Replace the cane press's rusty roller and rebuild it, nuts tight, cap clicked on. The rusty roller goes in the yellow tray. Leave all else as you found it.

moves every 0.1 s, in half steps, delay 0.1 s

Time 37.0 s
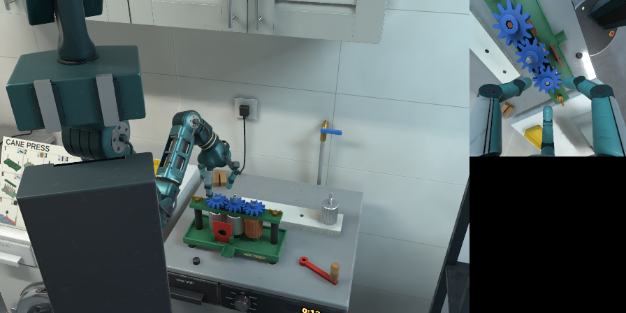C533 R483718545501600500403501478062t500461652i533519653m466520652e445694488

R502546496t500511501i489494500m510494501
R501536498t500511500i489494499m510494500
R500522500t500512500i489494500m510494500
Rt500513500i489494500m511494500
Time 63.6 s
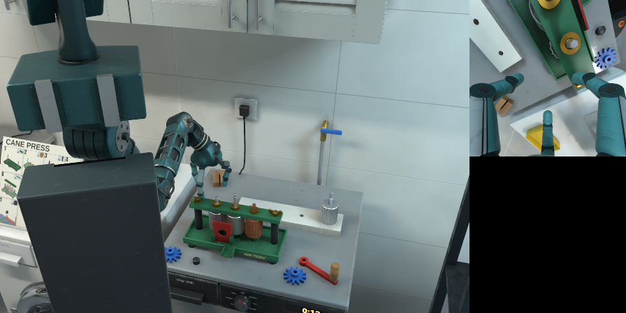C533 R475730565500600500403500477089t500447653i545526652m454526653e442688499

R469500506i497498500
R469500499i499499500
R473502492
R477502488i503502501
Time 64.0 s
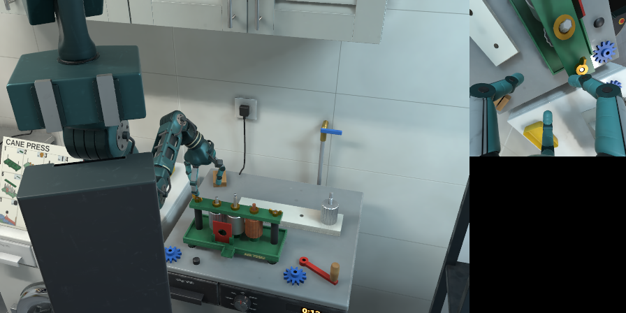C533 R470730566501600500403501477086t500447653i541523652m454526653e440689499

R483502481i505503501
R489504478i506504501
R496504475i507504501
R502502476i508504501
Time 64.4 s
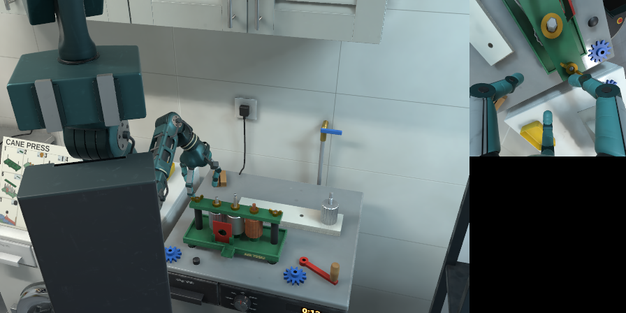C533 R467730563500600500403500478086t500447653i541524652m454526653e439690497

R509502475i508505500
R516502479
R522500485i505503499
R524500490
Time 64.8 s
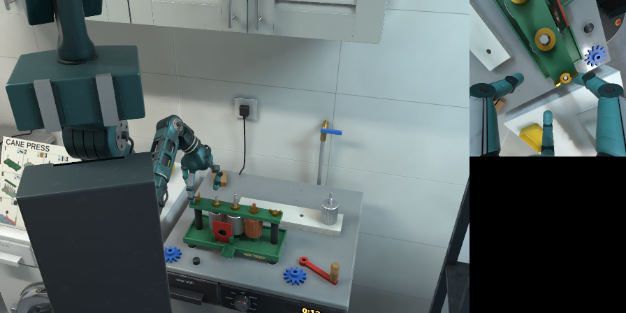C533 R469730559500600500402500478091t500447653i548527653m454526653e440692494

R525500496
R524500502
R524498506i499499500
R521498511i497498500
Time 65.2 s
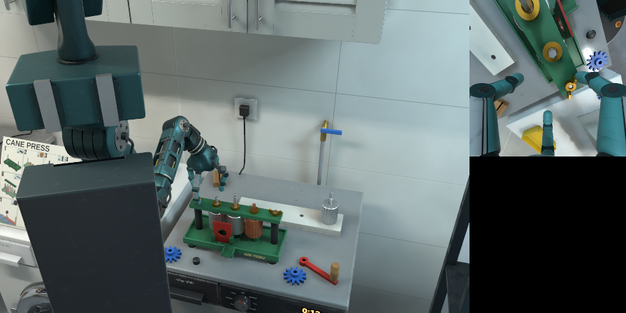C533 R474730558500600500402500478094t500447653i551530652m454526653e441692493

R514500517i495497500
R507500520i494497500
R502500522i493496500
R495498522i493496500
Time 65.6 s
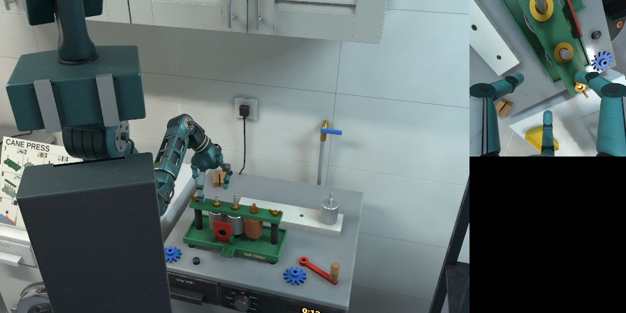C533 R477730561500600500402500478094t500447653i551529652m454526653e443690496

R488498523i492496501
R482500520i492496500
R475500516i493496500
R468502512
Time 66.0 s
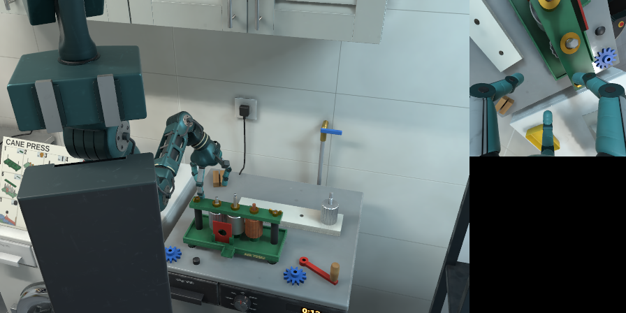C533 R475730565500600500403500477090t500447653i546526652m454526653e443689499

R469500506
R470502500
R473502492
R478504486i503502501
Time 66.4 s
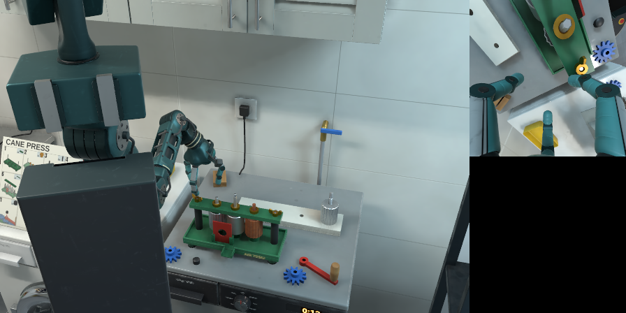C533 R470730566501600500403501477085t500447653i540523652m454526653e441688500

R483502481i504503501
R492502477i506504501
R497502476i507504500
R504502475i508504500
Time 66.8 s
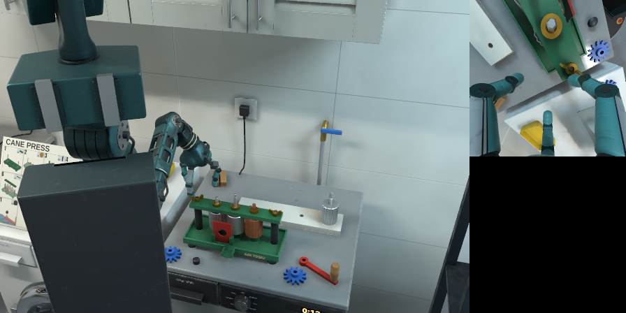C533 R467730563500600500403500478086t500446653i541524653m454526653e439691496

R509502475i508505500
R516502479i508505500
R522500485
R525500491
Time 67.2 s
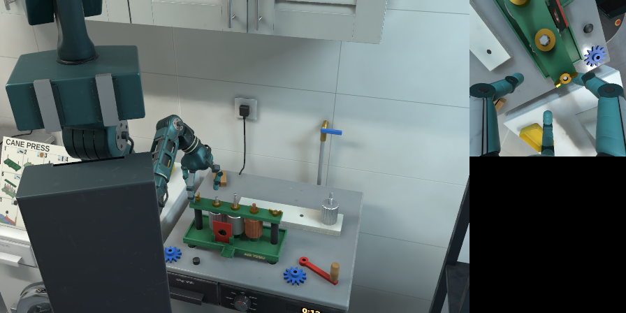C533 R470730559500600500402500478092t500446653i548528653m454526653e440692493

R527500497
R524500502
R523498508i499499500
R517498514i497498500
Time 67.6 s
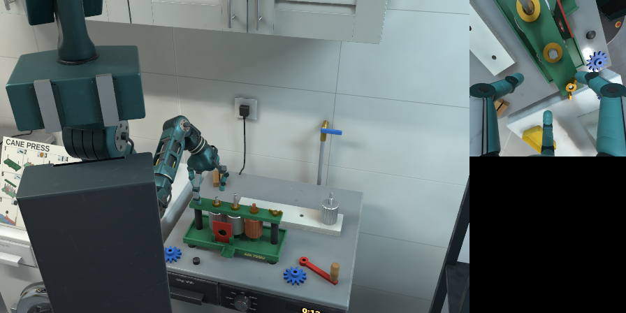C533 R474730558500600500402500478094t500446653i552530653m454526653e442692493

R514500517i495497500
R507500520
R500500521i493496500
R492498523
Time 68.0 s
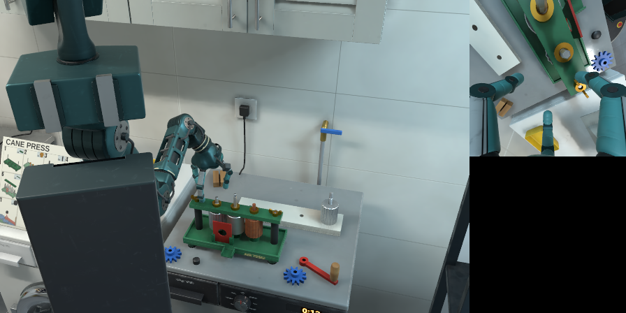C533 R477730562500600500402500478094t500447653i551529652m454526653e443690497

R488498523i492495500
R482500520i492496499
R475500516i493496499
R468500512
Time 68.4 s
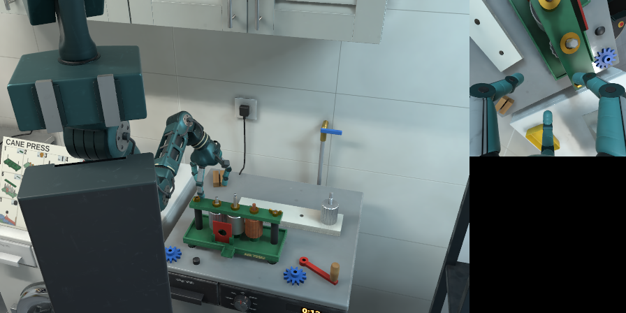C533 R475730565500600500403500477090t500447653i546526652m454526653e443688499

R468500505
R470502497
R475504491i502501501
R484502491i504502501
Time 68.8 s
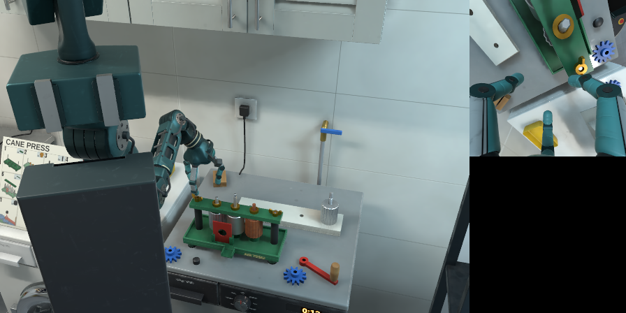C533 R470729566501600500403501477085t500447653i540523651m454526653e441688499

R491502495i505503501
Ri506503501
Ri507504501
Ri507504501
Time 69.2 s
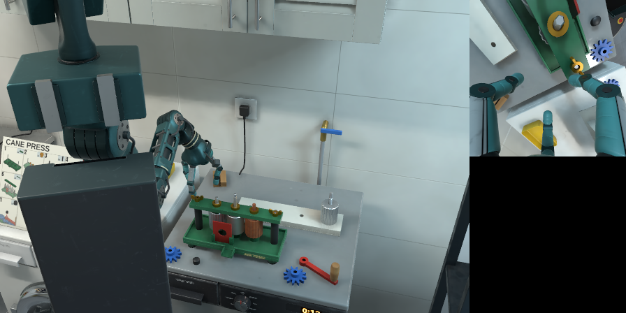C533 R469729566500600500403500478087t500446653i542524652m454526653e440689499

R497504494i507504500
R492502486
R491502479i506504500
R493502476
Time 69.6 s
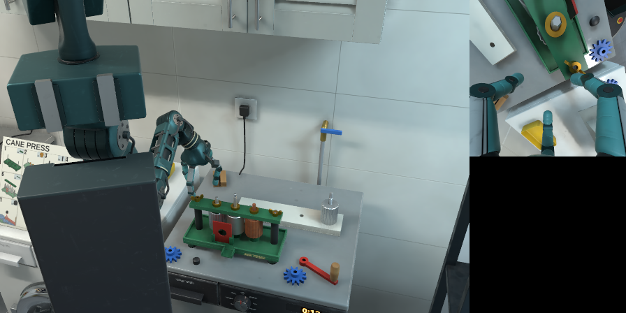C533 R468729564500600500403500478089t500446653i545526653m454526653e440689498

R500502475i506503500
R508500477
R517500482i504502499
R522500485
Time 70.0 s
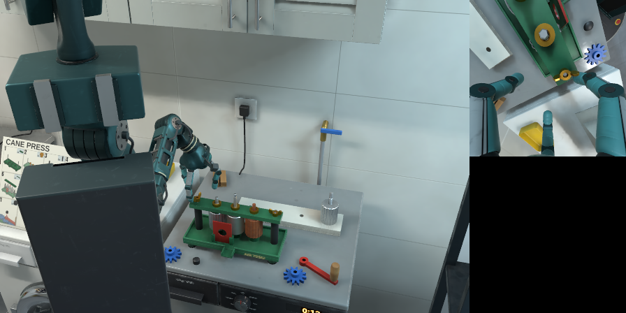C533 R468729560500600500402500478092t500446653i549528653m454526653e439692495

R524500490i500500499
R523500495
R525500500i498499500
R522500505i497499500
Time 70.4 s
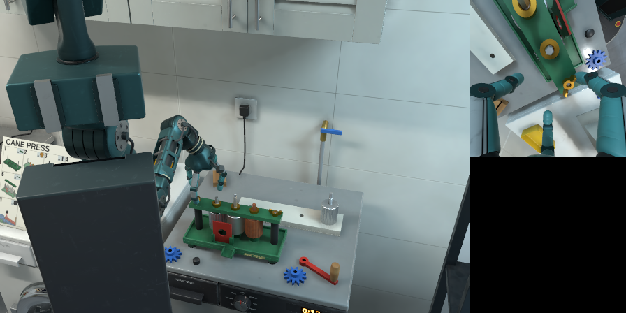C533 R473730558500600500402500478093t500447653i550529652m454526653e441692493

R521498511
R516498516i496498501
R510498519i495497501
R502500522
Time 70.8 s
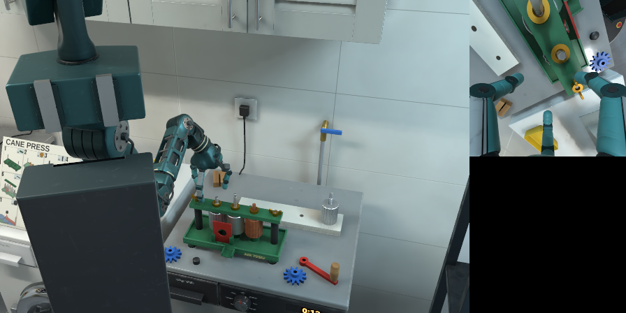C533 R476729560500600500402500478093t500447653i550529652m454526653e443691495

R495500522i493496500
R490500522i493496500
R485500519i493496500
R479500518i493496500
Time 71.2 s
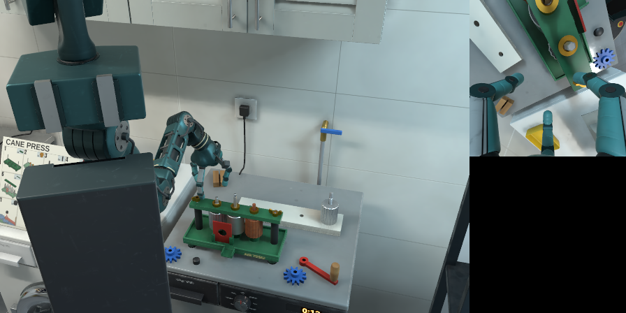C533 R476729564501600499403500478091t500447653i547527653m454526653e443689499

R472500514
R468500508
R468502501i498499500
R472502494i501500500
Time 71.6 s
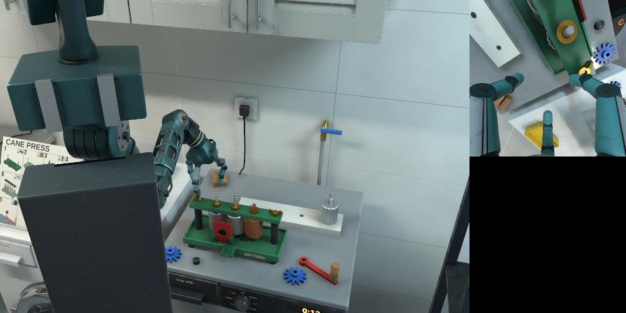C533 R471729566501600500403501477086t500447653i541523653m454526653e441688500

R478502486i503502500
R483502481i505503500
R489504478i506504500
R495504477i507504500
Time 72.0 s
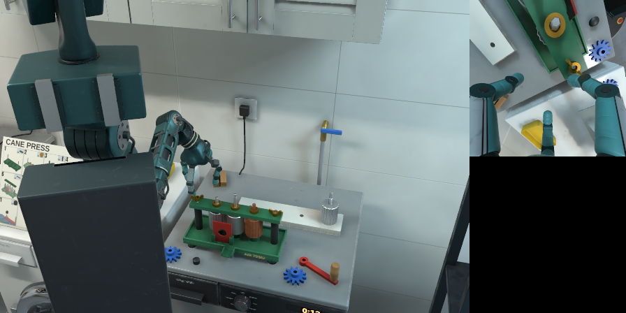C533 R468729564500600500403500478086t500446653i540523652m454526653e440689498

R502502476i508505500
R509502475i508505500
R516502479i508505500
R520500484
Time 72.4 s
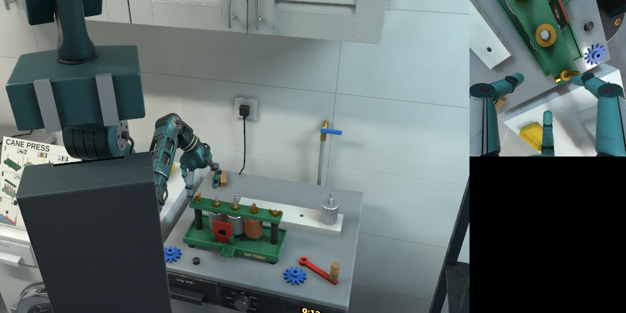C533 R468729560500600500402500478090t500446653i546527652m454526653e439692495

R524500490
R525500496
R525500500
R522498505i499499500
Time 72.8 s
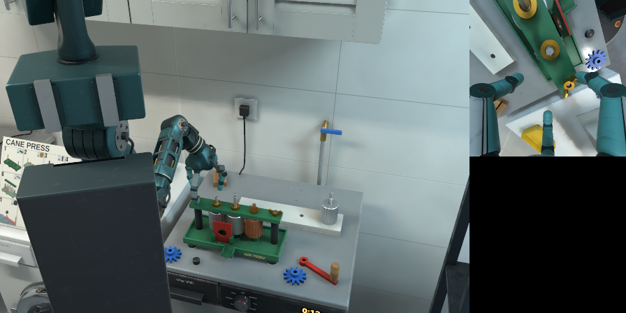C533 R473729558500600500402500478094t500446653i551529652m454526653e441692493

R519498511i497498500
R515498518i495497500
R509500521i494497500
R502500522i493496500
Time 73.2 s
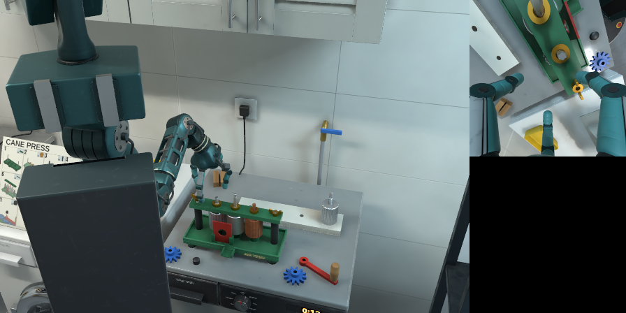C533 R476729560500600500402500478094t500447653i551530652m454526653e443691495

R496500520
R489500519i498499500
R484500516
R482500513i501500500
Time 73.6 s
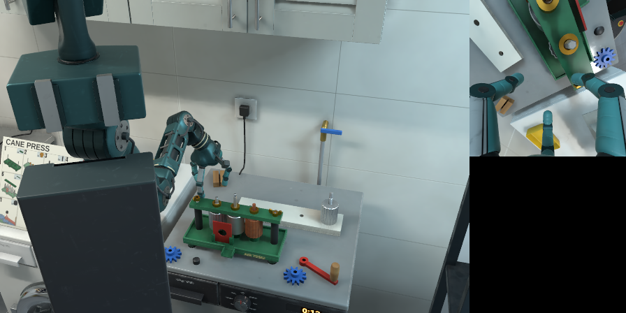C533 R475729564500600500402500478089t500447653i545526652m454526653e443689498

R482500508
R484500505
R487500502
Ri502501501
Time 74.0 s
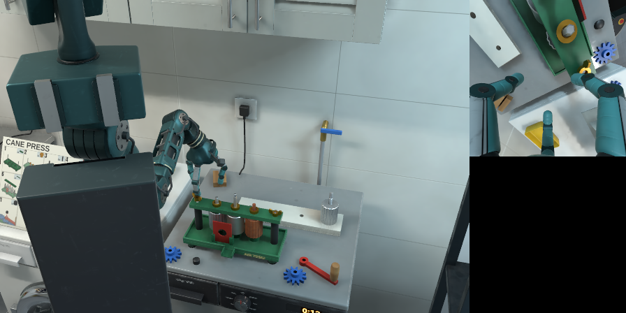C533 R472729566500600500402500478089t500446653i545526652m454526653e442688500

hold
Ri501501500
hold
R500492496t500505500i496497500m505497500
R498478492t500511500i491495500m509495500
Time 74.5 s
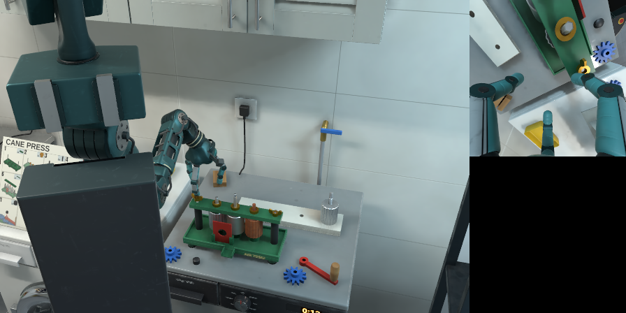C533 R472729566500600500402500478089t500446653i545526653m454526653e441688500

R496468486t500512500i490494500m510494500
R494466481t500512500i490494500m510494500
R492474464t500508499i490494498m511494498
R486482438t500502500i499499500m502499500
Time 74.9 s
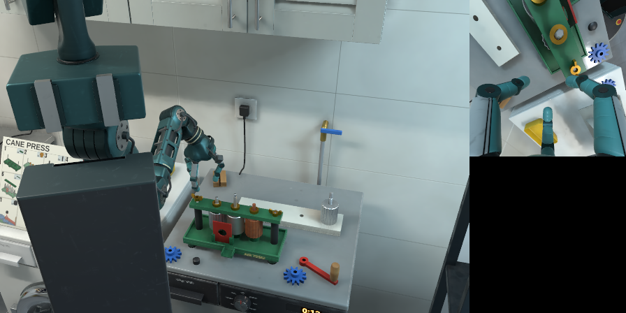C533 R471724564500600500402500478067t500459653i536521653m464521653e441689499

R485492428t500505499i494497499m506497499
R488498439t500501500i501500500m499500500
R493500462
hold
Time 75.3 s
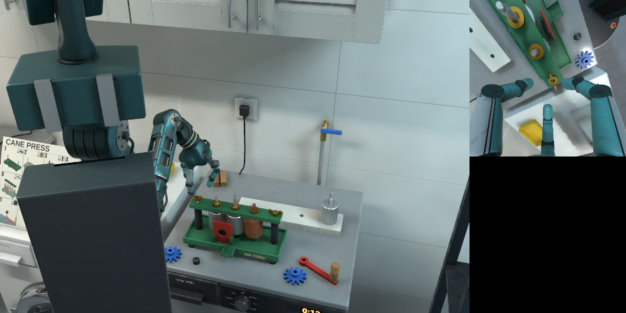C533 R468721551500600501402500478054t500464652i530517652m470517652e439694490

hold
hold
hold
R498500499
